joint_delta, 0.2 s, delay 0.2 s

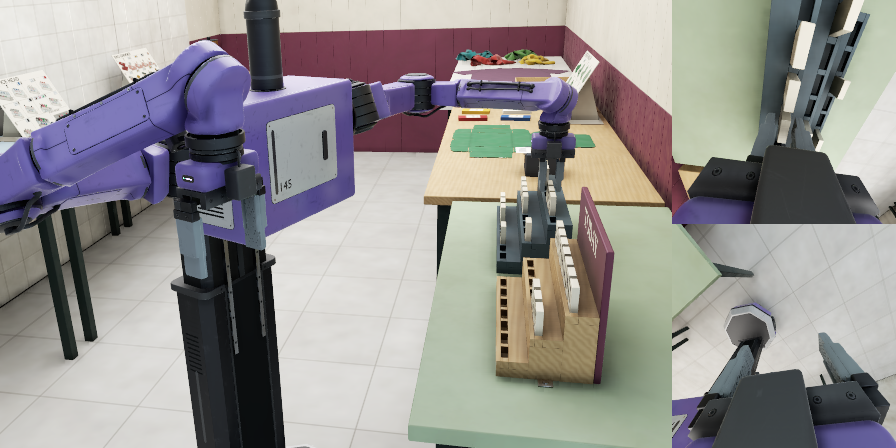R joints 79 99 130 125 -11 -148 90, 328 -408 330, 0 0 -100, 0 -100 0, 94. L joints 109 98 72 93 -57 -110 -35, 395 590 158, 0 0 -100, -92 -39 0, 26. Torso joints 744. Base. Camera 908 -958 648, -56 75 -34, 81 58 -4

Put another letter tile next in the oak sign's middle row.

L499501497502495506498474 B500500500
